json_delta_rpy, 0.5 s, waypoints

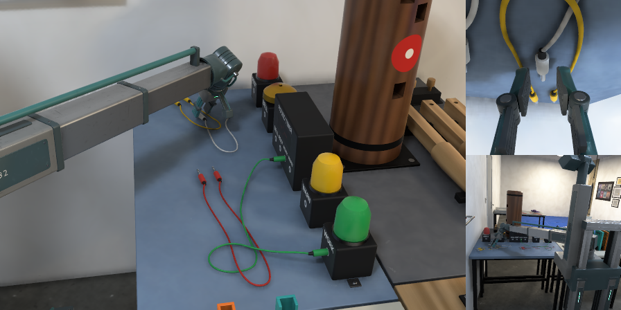R 625 745 33, -23 49 -84, -90 -43 0, 28. Base. Camera 470 -678 792, 15 83 -54, 99 -17 1

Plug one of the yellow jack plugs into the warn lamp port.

{"arm": {"position": {"x": -22.7, "y": 104.4, "z": 22.1}, "rotation": {"roll": -6.7, "pitch": -3.2, "yaw": 3.4}}, "base": {"forward": 0.0, "left": 0.1, "turn_left": 0.0}}
